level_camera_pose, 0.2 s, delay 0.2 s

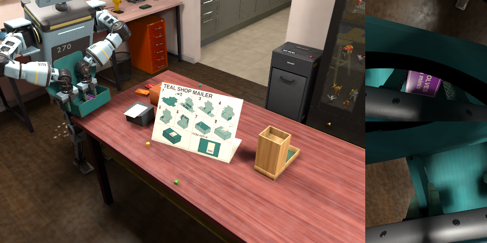R -670 944 1490, -12 99 8, 57 0 82, 9. L -585 958 1608, 0 100 0, 57 0 82, 59. Base. Camera 1006, -2 58 82, 100 3 0
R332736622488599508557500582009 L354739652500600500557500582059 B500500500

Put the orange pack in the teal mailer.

R332736623489599508557500582000 L354736652500600500556500583070
